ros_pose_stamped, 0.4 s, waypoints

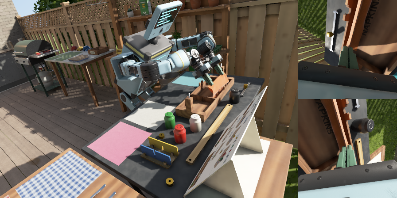R 607 -74 912, 58 0 -82, 82 0 58, 2. L 608 102 909, 57 0 -82, -82 0 -57, 2. Base. Camera 1027 -1084 1425, -61 64 -47, 77 61 -17
right_pose: {position: {x: 0.6067, y: -0.0737, z: 0.9118}, orientation: {x: 0.675, y: 0.672, z: 0.215, w: 0.215}}
right_gripper: {position: 0.0017}
left_pose: {position: {x: 0.6077, y: 0.1023, z: 0.9089}, orientation: {x: -0.677, y: 0.673, z: -0.210, w: 0.212}}
left_gripper: {position: 0.0017}
base: {forward: 0.0000, left: 0.0000, turn_left: 0.000}

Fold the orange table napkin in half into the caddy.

right_pose: {position: {x: 0.5806, y: -0.0741, z: 0.8907}, orientation: {x: 0.681, y: 0.676, z: 0.197, w: 0.200}}
right_gripper: {position: 0.0002}
left_pose: {position: {x: 0.5816, y: 0.1019, z: 0.8878}, orientation: {x: -0.682, y: 0.678, z: -0.193, w: 0.197}}
left_gripper: {position: 0.0008}
base: {forward: -0.0001, left: 0.0001, turn_left: 0.000}
